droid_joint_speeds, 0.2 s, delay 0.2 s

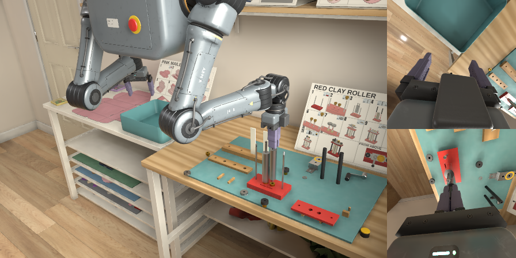R joints -30 -9 13 128 -7 -97 81, 253 -290 201, 1 0 -100, 100 1 1, 8. L joints -32 -3 14 137 41 -92 -24, 255 382 267, 23 12 -97, 49 -87 1, 94. Torso joints 722. Base. Camera -712 -811 783, 66 61 -43, 65 -76 -7

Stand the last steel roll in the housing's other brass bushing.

[0.03, -0.08, 0.08, -0.04, 0.01, 0.00, -0.12, 1.00, 0.00, 0.00, 0.00, 0.00, 0.00, 0.00, 0.00, 0.00, 0.000, 0.000, 0.000, 0.00]
